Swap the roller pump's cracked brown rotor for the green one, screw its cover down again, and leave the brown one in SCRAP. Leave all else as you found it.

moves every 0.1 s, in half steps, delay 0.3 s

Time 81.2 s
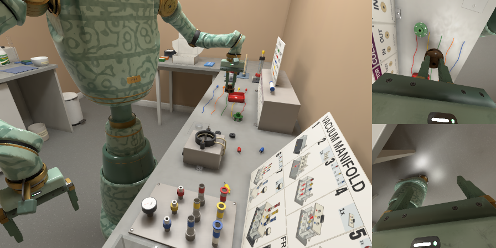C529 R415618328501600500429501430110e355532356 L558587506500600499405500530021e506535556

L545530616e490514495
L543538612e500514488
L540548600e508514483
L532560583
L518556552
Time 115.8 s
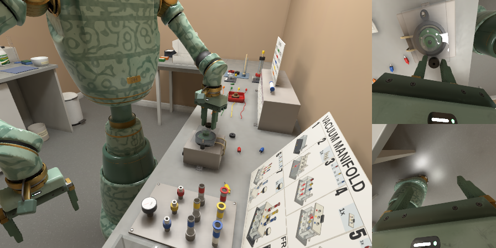C529 R415618327501600500429501430110e355532356 L519597413501600500413501549032e519552485

L498500501498382501500e487508498
L500500500498384501500
L500500500500384500500
L500500500500384500500e486510497
L498500501500384500500
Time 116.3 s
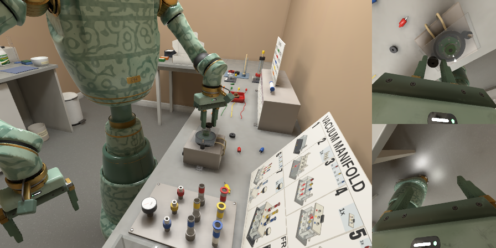C529 R415618327501600500429501430110e355532356 L519597413500600500418500442032e516554485

L498498501500384500500
L500498500500390500500e484510496
L501500502500422500500
L498500501500466500488
L500498500500532500500
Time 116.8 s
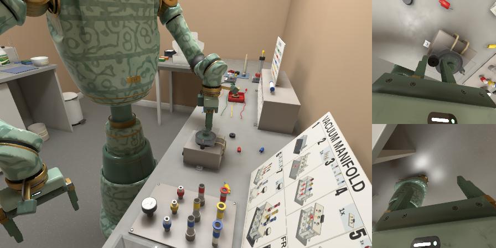C529 R415618327501600500429501430110e355532356 L519597413500600500515500401032e512557484

L500498500500590500500
L502498499499614498500
L502498499500618500500e514492503
L502498496500620500494
L502498496500620500500
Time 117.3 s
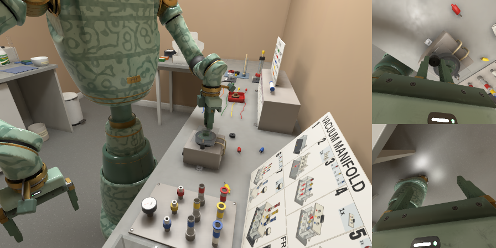C529 R415618328501600500429501430110e355532356 L519597413500600500497500400025e514556484

L501498495498618501500
L501498495498618501500e507494500
L499498494497618499500
L498498492497618499500
L498498492498620501500
